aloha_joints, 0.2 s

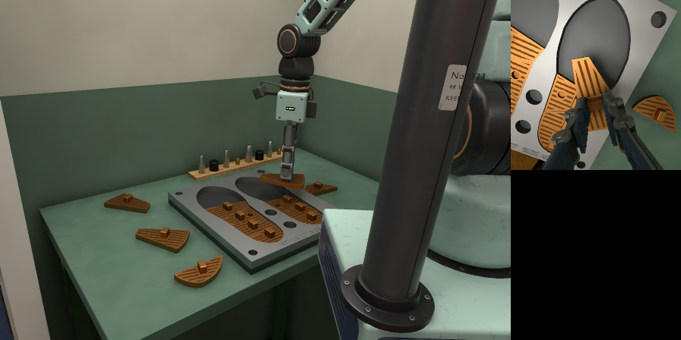R joints -2 30 27 114 -21 41 -36, 435 179 945, 0 0 -100, 98 -21 0, 19. Torso joints 398. Base. Camera -376 280 1284, 92 -3 -39, -1 -100 5
[-0.031, 0.526, 0.472, 1.983, -0.361, 0.716, -0.631, 0.14, 0.398, 0.000, 0.000, 0.000]

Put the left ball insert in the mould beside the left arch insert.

[-0.086, 0.589, 0.589, 1.925, -0.455, 0.765, -0.807, 0.06, 0.398, 0.000, 0.000, 0.000]
